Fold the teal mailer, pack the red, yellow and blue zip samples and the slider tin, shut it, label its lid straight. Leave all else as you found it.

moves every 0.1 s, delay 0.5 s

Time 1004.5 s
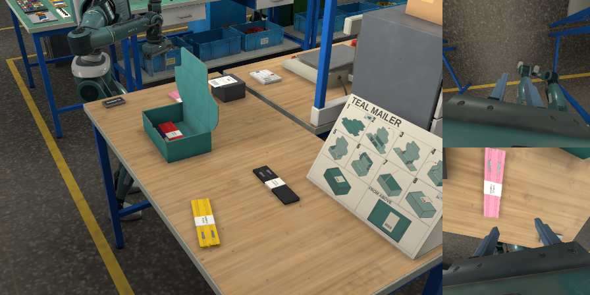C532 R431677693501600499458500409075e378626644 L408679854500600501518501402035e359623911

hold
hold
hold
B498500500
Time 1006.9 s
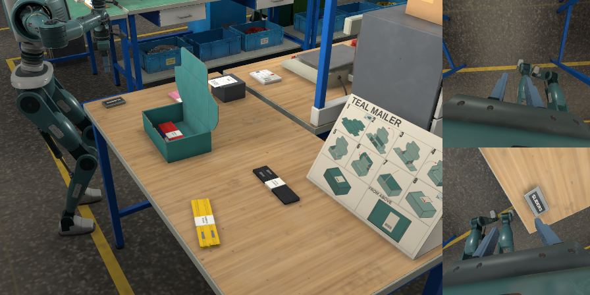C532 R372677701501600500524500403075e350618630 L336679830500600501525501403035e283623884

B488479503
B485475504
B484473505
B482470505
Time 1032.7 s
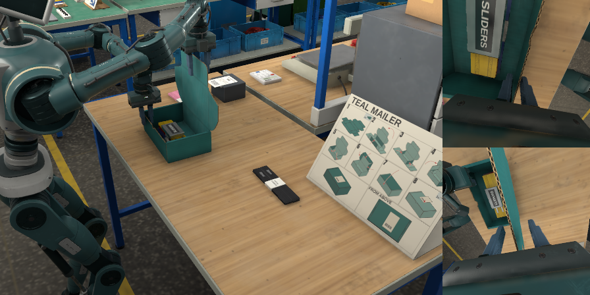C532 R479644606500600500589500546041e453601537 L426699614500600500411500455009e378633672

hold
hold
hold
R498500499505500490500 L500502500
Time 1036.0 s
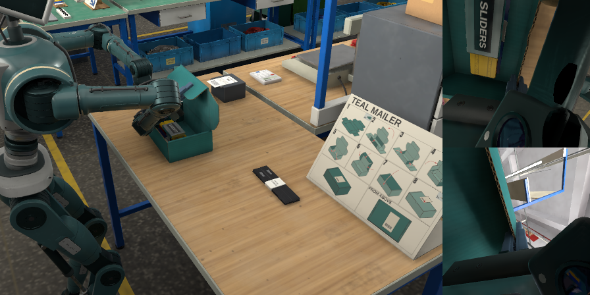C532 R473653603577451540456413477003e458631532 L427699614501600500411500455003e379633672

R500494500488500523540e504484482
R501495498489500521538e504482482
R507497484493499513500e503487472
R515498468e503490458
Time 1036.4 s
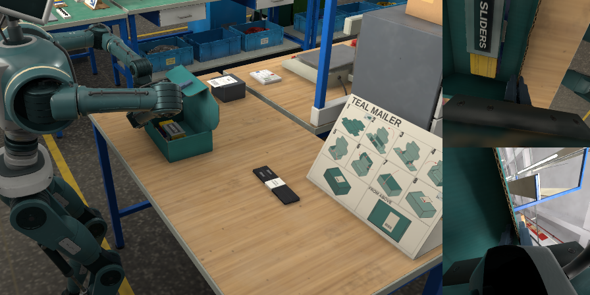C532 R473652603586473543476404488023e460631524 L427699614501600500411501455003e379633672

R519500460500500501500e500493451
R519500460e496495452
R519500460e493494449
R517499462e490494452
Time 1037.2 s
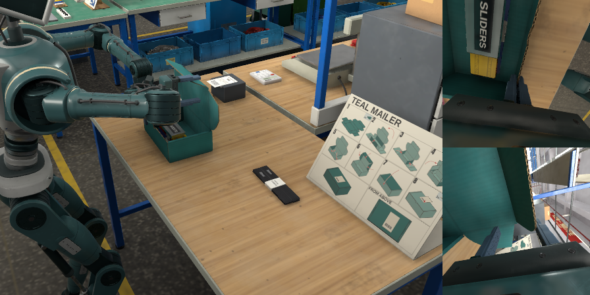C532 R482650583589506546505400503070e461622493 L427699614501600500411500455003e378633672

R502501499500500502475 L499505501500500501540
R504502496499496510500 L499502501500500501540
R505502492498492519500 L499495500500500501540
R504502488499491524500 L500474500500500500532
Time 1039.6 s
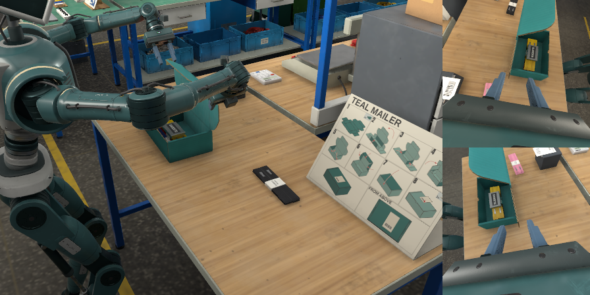C532 R496657572473571565589494545045e458615483 L447659659533572439411503455045e355631684

R496511511e502502507 L506512489
R499503503e500500501
R500501499500500500500
hold
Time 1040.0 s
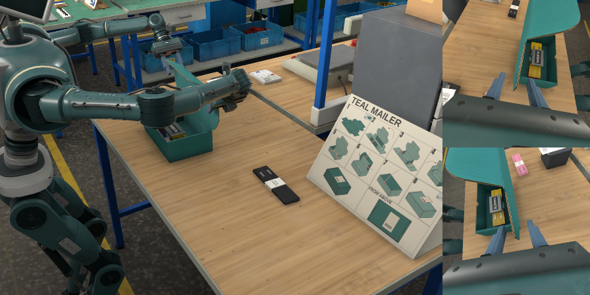C532 R492667581470571564589497545045e460619490 L453668651534571438411504455045e359634682

hold
R500500500500500500460 L500500500500500500460
R500500500500500500460 L500500500500500500460
R500500500500500500460 L500500500500500500460
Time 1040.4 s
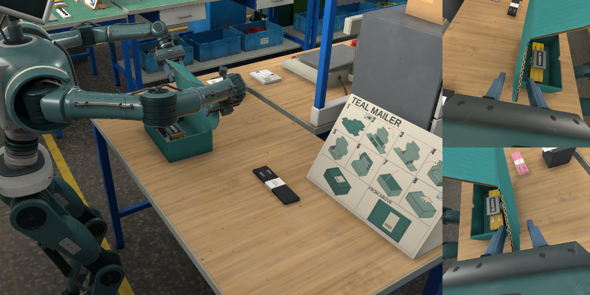C532 R491670584470571564589497545045e460620492 L455671648534571438411504455045e361635681

R500500500500500500467 L500501500500500500466
hold
L500500500
hold
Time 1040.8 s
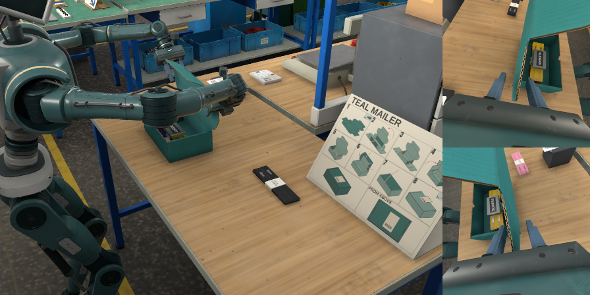C532 R491670584470571564589497545033e460620492 L455671648534571438411504455034e361635682

hold
hold
L500500500500500499500
hold
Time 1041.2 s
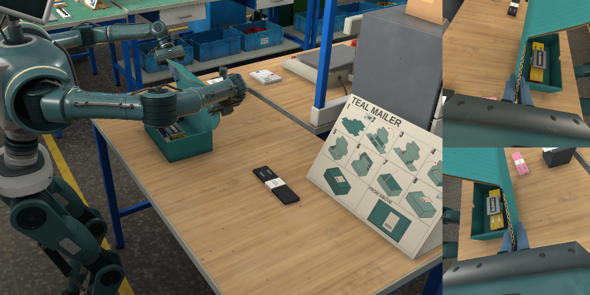C532 R491670584470571564589497546003e460620492 L455672648534571438411504455004e361636682

hold
R498500499500510501500 L498500499500490499500
R496500498500519501500 L497500498499481499500
R493500497500523501500 L495500497499477499500
R494501498500524501500e491485478 L495501497499476499500
R494501499499524501500 L496501497499476499500
R494501499499524501500 L496501496499477500500
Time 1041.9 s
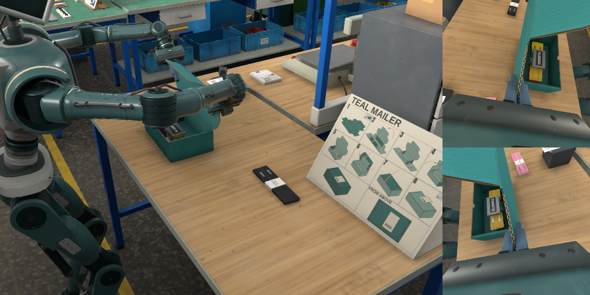C532 R491670584471571565590496544003e460619489 L455672648534571439412503453003e359635682

R496502499499523501500e494476496 L497501496499478500500e489490503
R496502500499522501500e496471505 L497502496499478500500
R497502500499520502500e496468510 L497502496499481501500
R497502500498517502500e497473513 L498502497499484501500
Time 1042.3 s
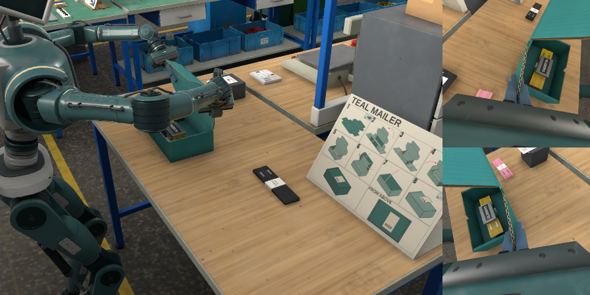C532 R489670583495569572599495511003e456614479 L453672646554570454433503426003e348634686

R497502500498516502500e499488507 L499502497499486501500
R496502501499517502500e503508500 L499503496499484501500
R496502502499521501500e506519500 L499503495499480501500
R496502503500523501500e507516506 L499504495499477501500
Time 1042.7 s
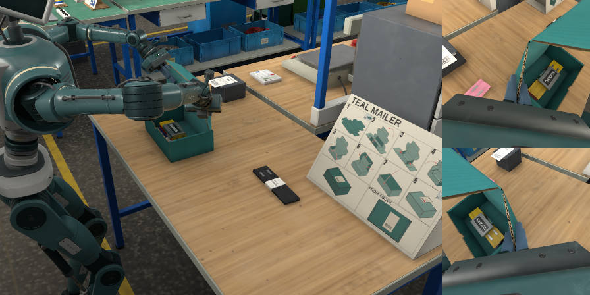C532 R487669583518568571598496480003e454602480 L452671644567569473460503409003e344631687

R496501503500524501500 L500504495499476501500
R497501504500524501500 L500504495499477502500
R497500504500524501500 L501504495498477502500
R497500505500524501500 L501504495498476502500
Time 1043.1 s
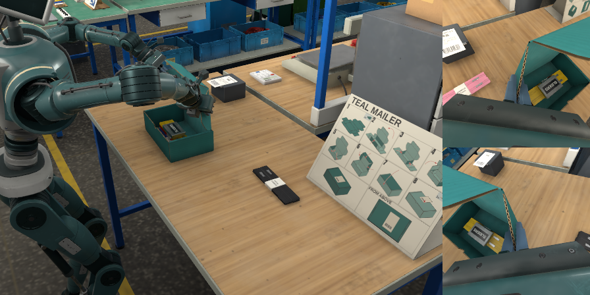C532 R485670584533568565590498457003e454604480 L451671643572568489482502402003e347632686

R498500505500523501500 L502505495499476502500
R497501504501521499500e505499536 L501506495499477500500
R496502503502519497500 L499507495500481498500
R493503501504513493500 L496509496502487494500
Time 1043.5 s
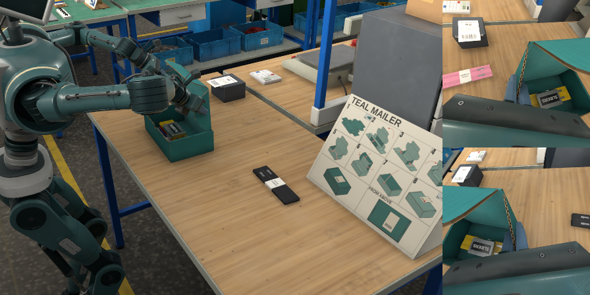C532 R483670585553568551570499428003e458607488 L451671640573567513517501401003e357636683

R491505498507506488500 L492511496505493489500
R489508495508501484500 L489513496508498486500e496513498
R489509494508498483500 L489515496509500485500
R489510495508497482500e502520512 L489516497509501485500
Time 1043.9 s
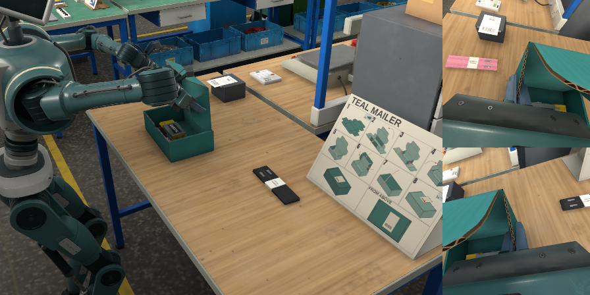C532 R482670587567567532542500409003e460608502 L452671638566566536548499412003e370639677

R490510495508498482500e502523513 L489517497510501485500
R490511496507498483500e501534507 L489517498510501486500e498511497
R492511496506497484500e499541498 L490517498510502486500e495517496
R493512496506496485500e497540493 L492517499510502487500
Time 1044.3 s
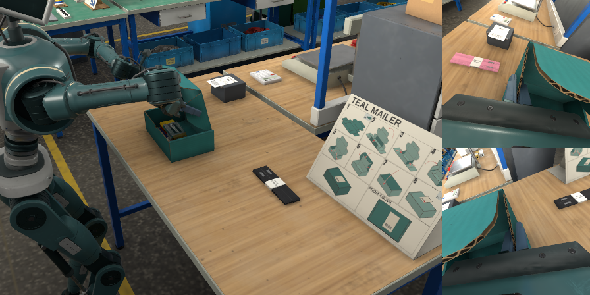C532 R478672585582548532535504406003e462615507 L448673635575547547554496416003e369645675

R495511497506497485500e495536496 L494516499509501488500
R496508498504499490500e495526498 L495513500507500492500
R497504499502499496500 L497509500
hold
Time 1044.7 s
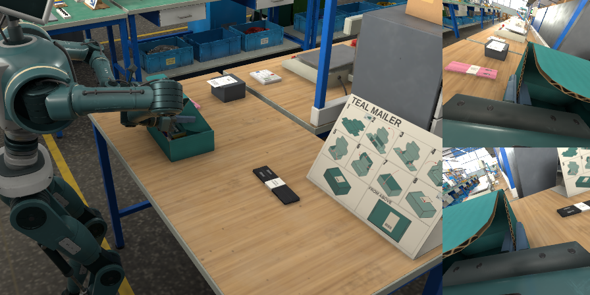C532 R473677583590519540539504408003e462629510 L444677634586518548550495414003e366652674

L499505501500499502500
R500500500500500501500
hold
hold
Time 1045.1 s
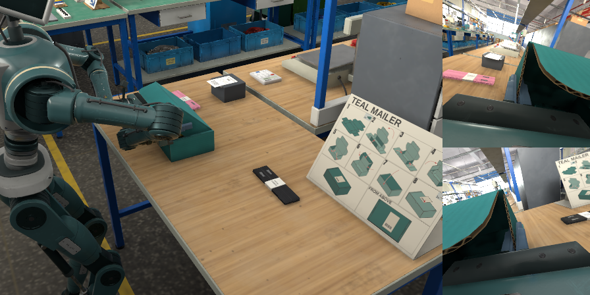C532 R471681581590498543543502410003e460640509 L442681633588497547547497412003e366656672

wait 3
R499499501
hold
hold
R500500500
R500500500500499501540
R500500500500499501540
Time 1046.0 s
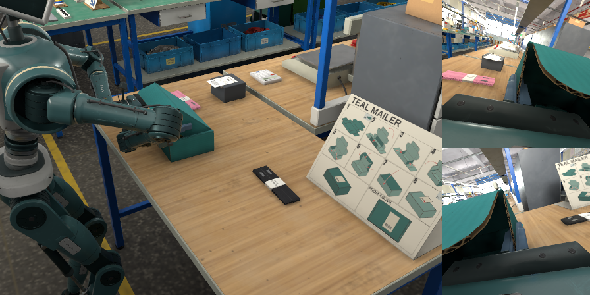C532 R471681581590497543543502410003e460640509 L441682633588497547546497412003e366656672

R500501500500500501540
R500501500500500501540
R500500500500500500533
hold
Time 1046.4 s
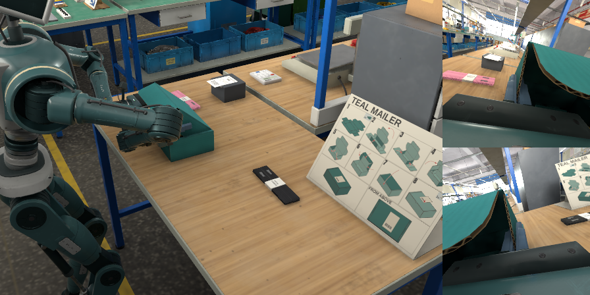C532 R471681581590497543543502410009e460640509 L441682633588497547546497411003e365656672

hold
hold
R498501499
R488501494e498510493
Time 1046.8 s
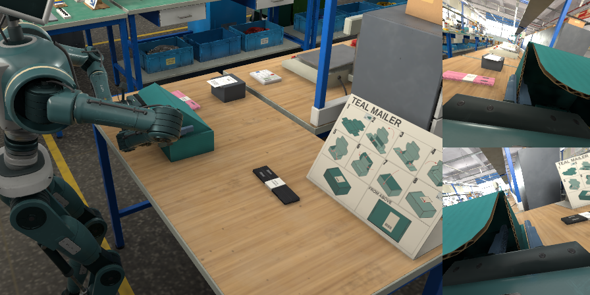C532 R471681581590498543543503410045e460640509 L441682633588496546546497411003e366656672

R477501487e494522485
R471501483e491528481
R473501482500500501500e489527479
R484500478499500502500e490518469
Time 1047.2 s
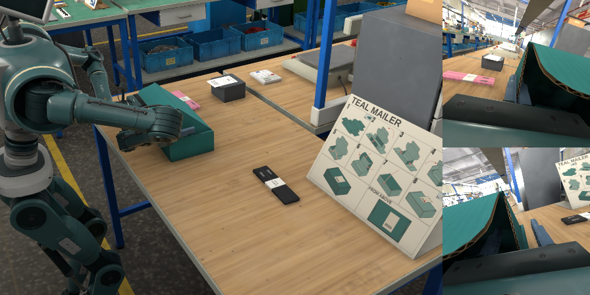C532 R471681581590498543543502410060e460640509 L441682633588496546546497411003e366656672

R497500472498499502500e489507454
R512499466497498504500e485494438
R522497464494498505500e484480433
R531490477485496509500
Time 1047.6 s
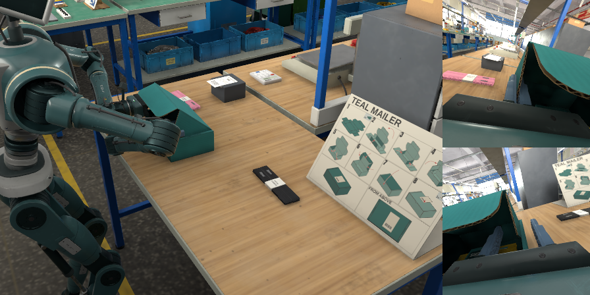C532 R460681575590499544544502410060e457650501 L441682633588496546546497411003e366656672

R536483493477495513500
R535479501474494515500
R532480501474494515500
R527481503475492515500
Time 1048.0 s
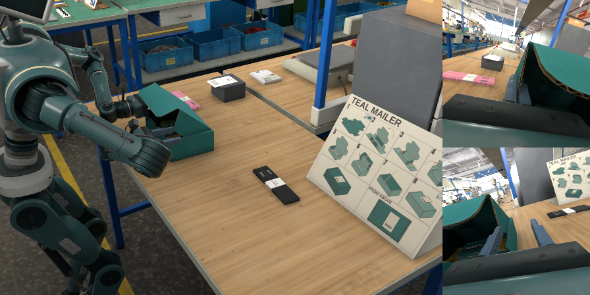C532 R463681561589507545545500411060e451649478 L441682632588496546546497411003e366656672

R520481506475490515500e502461502 Le500501499
R507480510477485515500e502462505
R493480514479480515500
R485481516480477514500
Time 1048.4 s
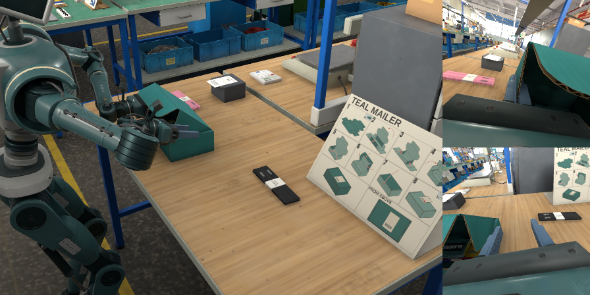C532 R478672559581539543554479418060e449629465 L441682632588496546546497411003e366656672

R483480517481476514500
R483481517481476514500
R483482517482476514500
R478486522485475515500
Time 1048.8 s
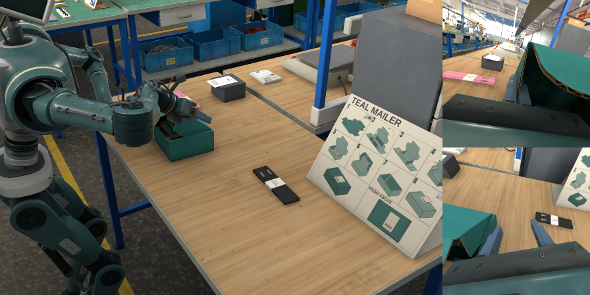C532 R482663563561568541575469441060e450614467 L441682632588496547546497411003e365657672

R472493527489474516500
R468500530493473516500
R466504532496472517500e512504537
R465505534498472517500e512509542
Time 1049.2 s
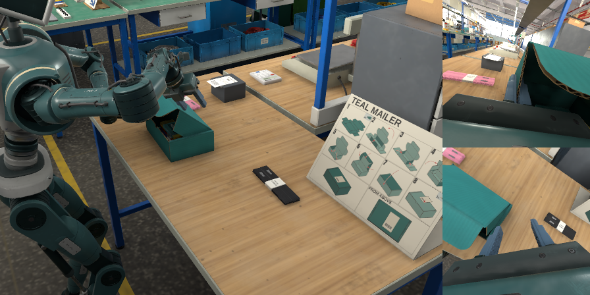C532 R475655571532588536594474479060e452603476 L441682632588496547546497411003e365657672

R465506535498473517500e510512545
R469513537499481512500e507512545
R475521539500492505500e503509541
R484522528
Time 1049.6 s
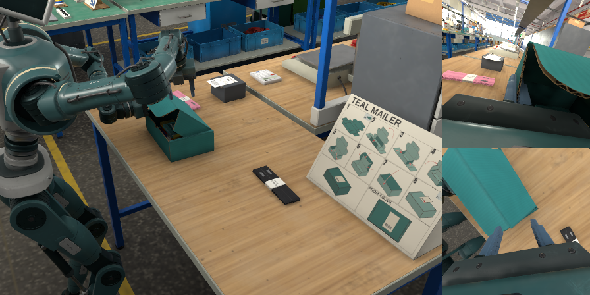C532 R462653583497595531598497520060e457602492 L441682632588496546546497411003e365657672

R494518512
R501510501
R501505499
hold
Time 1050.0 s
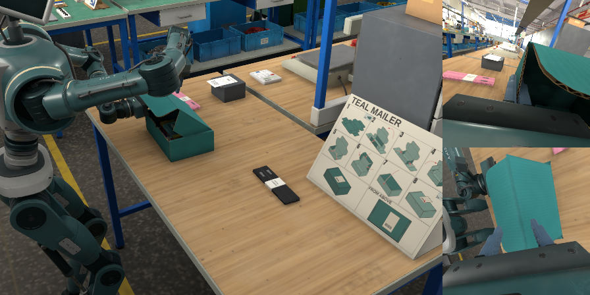C532 R449658599473593525588513546060e460606511 L441682632588496546546497411003e365656672

hold
hold
hold
L500500500500500500500
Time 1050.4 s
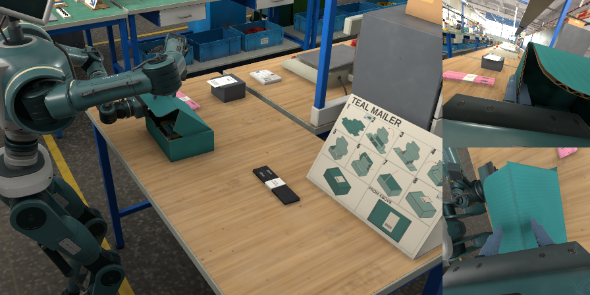C532 R447664602474593525588513545060e461608514 L441682632588496547546497411003e365657672

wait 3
L500500500500500500540
L500500500500500500540
L500501500500500500540
L500501500500499500540
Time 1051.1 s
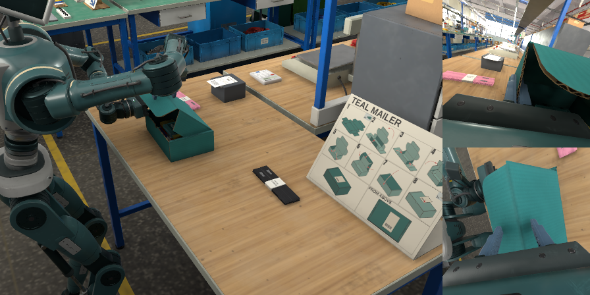C532 R447664602474593525588513545060e461608514 L441682632589496546546497411003e365656672

L500500501500500500540
L500500501500500500540
L500500500500500500540
L500500500500500500540
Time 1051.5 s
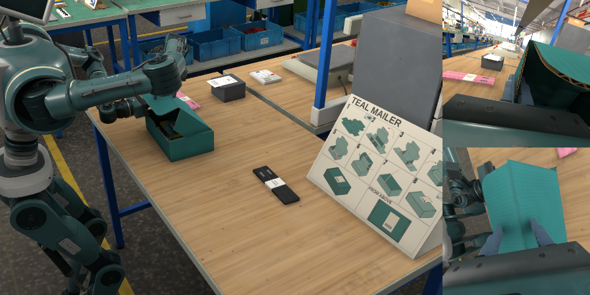C532 R447664602474593525588513545060e461608514 L441682632589497546546497411018e365656672

L500500500500500500540
L500500500500500500538
hold
hold
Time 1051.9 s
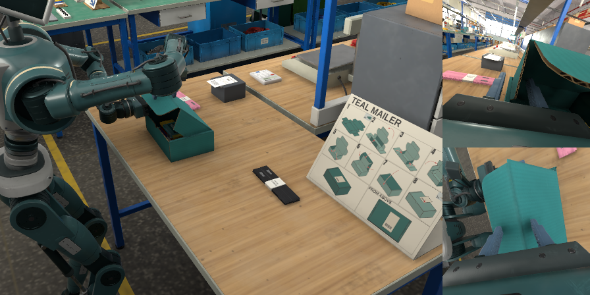C532 R448664602474593525588513545060e461608514 L441682633589497546546497411054e365657672

hold
hold
L498501499
L488503494500499502500
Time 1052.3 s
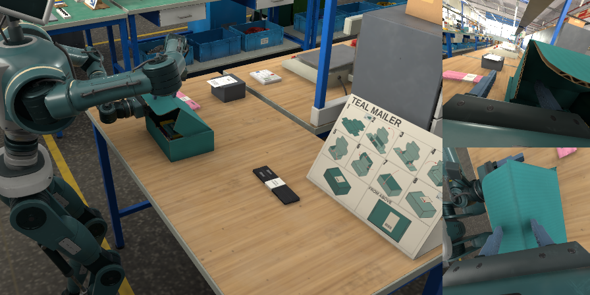C532 R448664602474593525588513545060e461608514 L441682633589497546546497411090e365657672

L476505488
L470504485e484521495
L470502488e475525496
L473501500500500502500e466516503
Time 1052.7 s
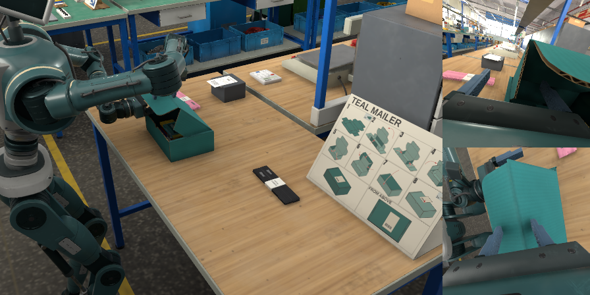C532 R448664602474593525588513545060e461608514 L441682633589497546546497411105e365657672

L476499514499501504500e463500513
L478498529499502505500e460480523
L483497539498502507500e459466527
L500493540494501515500e469457525
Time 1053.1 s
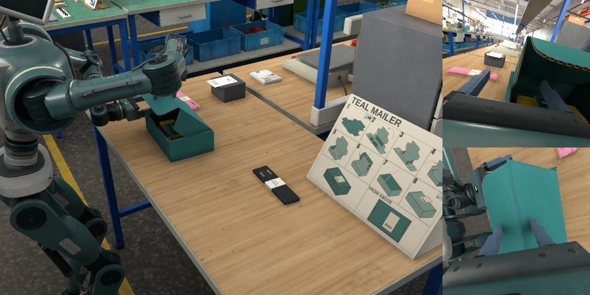C532 R448664602474593525588513545060e461608514 L431683628588499547547498412105e359664671

L516488535489500522500e480460518
L522485530487499524500e487466513
L521486527487500523500e494466510
L522490522487500523500
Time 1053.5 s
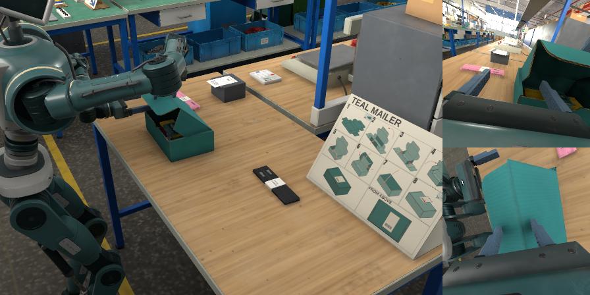C532 R448664602474593525588513545060e461608514 L421683635589505546546499411105e342658679

L526493517487500525500
L530498510486500527500
L532502505485500527500
L534504502484500528500
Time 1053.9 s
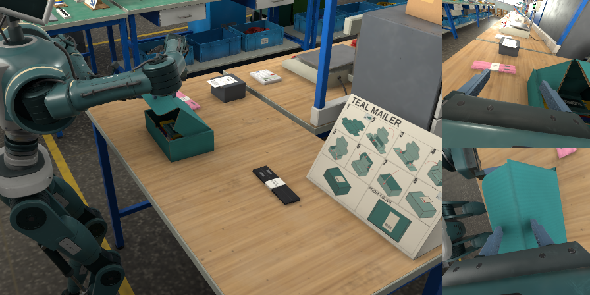C532 R448664602474593525588513545060e461608514 L427678650582538542546501411105e336642685

L534504501485500528500
L535506490483501526500
L536511476481502523500
L536513470480502519500
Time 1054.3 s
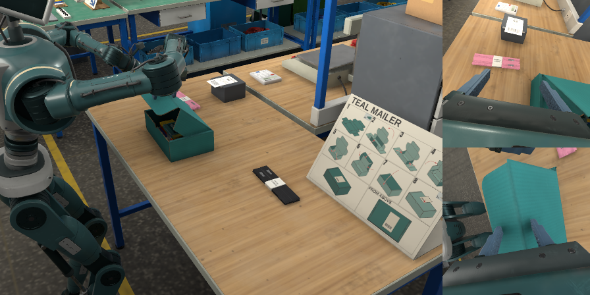C532 R447664602474593525588513545060e460608514 L439676657562572532545501411105e348633686

L532513471482501516500
L529513474484501514500
L526518472488501511500
L522523472492500507500
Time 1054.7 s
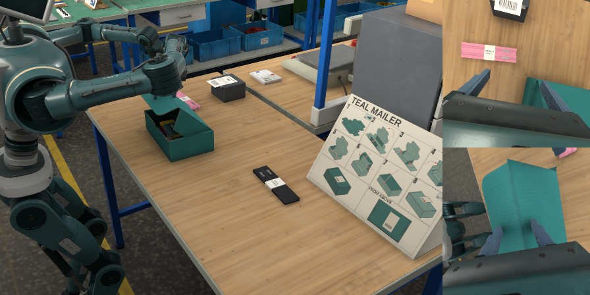C532 R447664602474593525588513545060e460608514 L454679655529595511545497411105e373631676

R500502500502500496500 L518527472
R501504501504500492500 L513527475e514509476
R502507502505500490500 L501520478e502506495
R504509502506500489500 L490511483500500500500e493507509
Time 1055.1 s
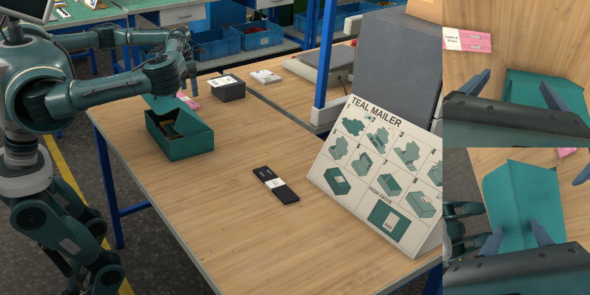C532 R448664602474593525588513545060e461608514 L468684642505599485544485412105e392633659

R505510503505500490500 L489505493
R506512503504500492500
R507512504 L500500500
R507512503
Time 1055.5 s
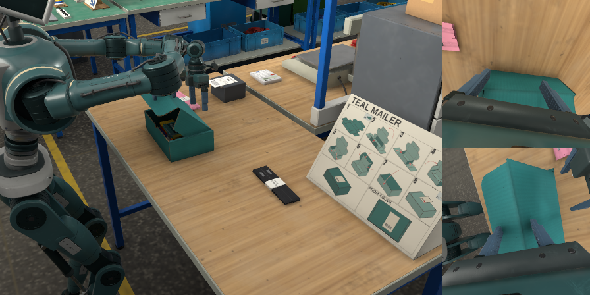C532 R448665602481594528589504546060e460607512 L474695630500598480545482413105e399637649

R506512503
R505513502500500499500
R502513501502500496500
R499515499504500492500
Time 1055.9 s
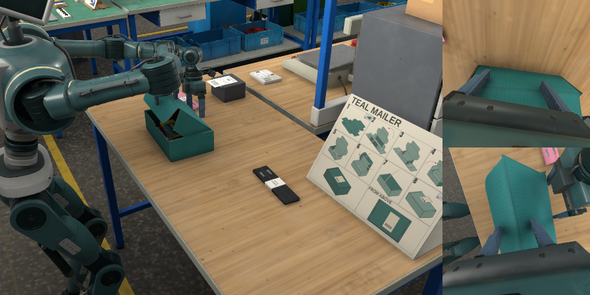C532 R450669603493594535588490545060e461608511 L471697627500598480545482412105e397638651

R497516498505500489500e500497495
R497516497506501488500e499495498
R496515497506500489500e500499497
R496514497504500492500
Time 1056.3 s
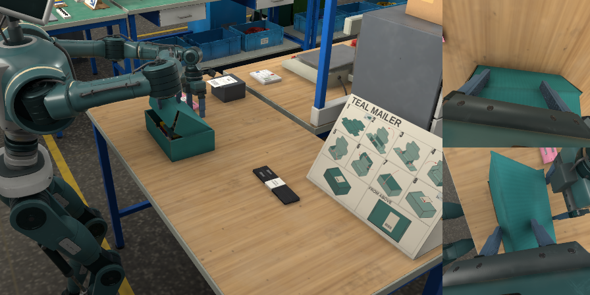C532 R451673604494593535588489546060e461610511 L471697627500598480545482412105e397638651

R496513498502500496500
R496511498500500500500
R497508498
hold
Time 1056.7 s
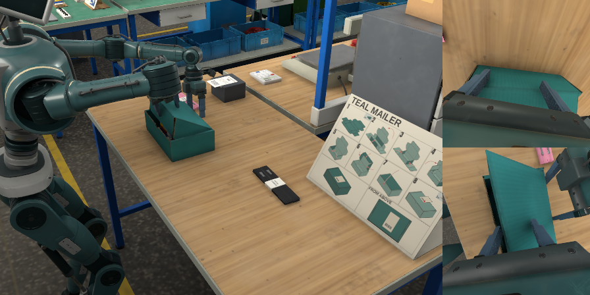C532 R450679603509590543585471543061e461609509 L471697627500598480545482412105e397638651

hold
hold
hold
R500500500500500500500
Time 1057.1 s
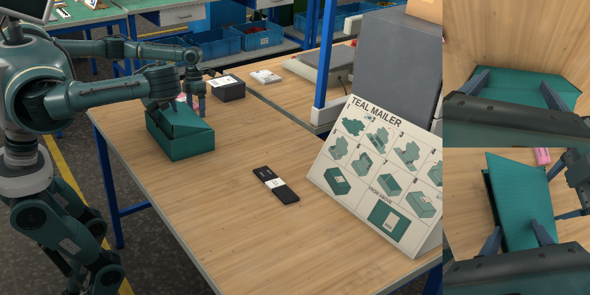C532 R448683603513588546583465543062e461611509 L471697627500598480545482413105e397638651

hold
hold
hold
R498503498495500508539
R496505498491500515500
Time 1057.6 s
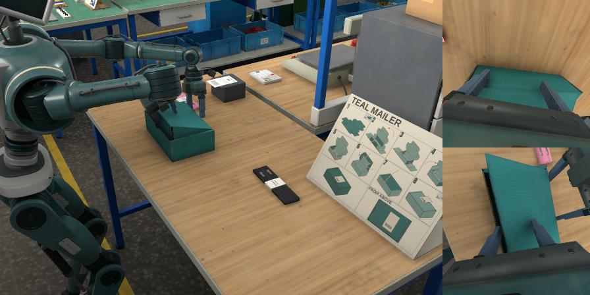C532 R448683602514588546583465543062e461611509 L471697627500598480545482413105e397638651

R496507498490500517500
R498508499492500516500 L501500500
R499511500493500514500 L504495502
R499515500494500511500 L506489506
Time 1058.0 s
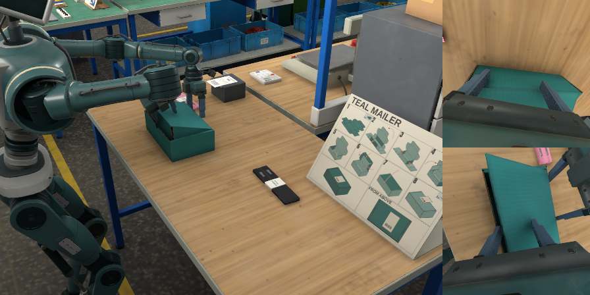C532 R448683602510589544584469543062e461611510 L471697627500598480545482413105e397638651

R499514500497500507500 L495482518
R500512500 L480476530
L471473537
L468475536
